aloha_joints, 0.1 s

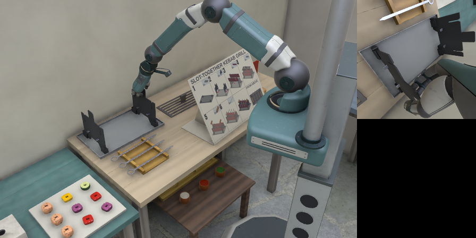R joints 2 51 86 15 -85, 710 -50 160, 32 -61 -73, 36 79 -50, 22, tips 15 29 124, 21 67 125, 4 65 125. Torso joints 718. Base. Camera -147 1130 1042, 40 -70 -59, -88 -48 -2
[0.027, 0.883, 1.502, 0.266, -1.488, 0.22, 0.015, 0.029, 0.124, 0.021, 0.067, 0.125, 0.004, 0.065, 0.125, 0.718, 0.000, 0.000, 0.000]

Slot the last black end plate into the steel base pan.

[0.026, 0.880, 1.502, 0.270, -1.488, 0.21, 0.015, 0.029, 0.124, 0.021, 0.065, 0.125, 0.005, 0.065, 0.125, 0.718, 0.000, 0.000, 0.000]
